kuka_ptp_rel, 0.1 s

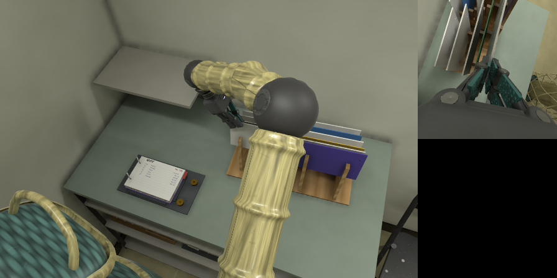R joints 128 2 43 89 -59 -81 148, 763 -1 298, 3 -48 -87, -100 -6 0, 4. Torso joints 709. Base. Camera 91 -293 1213, 51 31 -80, 39 -92 -11

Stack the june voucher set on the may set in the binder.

PTP_REL {A1 1.11, A2 2.20, A3 1.45, A4 0.33, A5 0.64, A6 0.05, A7 -0.87}
GRIP(0.0)
SET_torso({t1 1.6})
